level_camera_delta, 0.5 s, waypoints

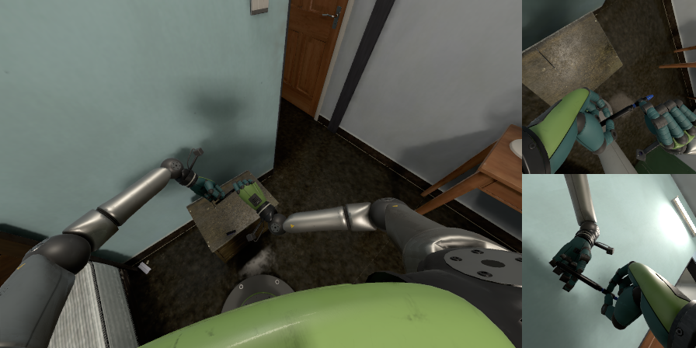R -93 593 377, -48 37 80, -48 -87 12, 0, tips 18 36 105, 19 54 109, 7 46 62, -10 43 55, -22 43 50. L -143 621 327, 76 30 -57, -7 -84 -54, 0, tips 18 -36 106, 19 -56 107, 6 -45 62, -10 -43 56, -22 -42 51. Camera 949, 0 81 59, 100 0 0

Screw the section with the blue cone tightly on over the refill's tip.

R501504500480500497500t501506496i500495497m500500500r500500500l500500500 L499501500510491512501t501494497i501506496m500500500r500500500l500500500
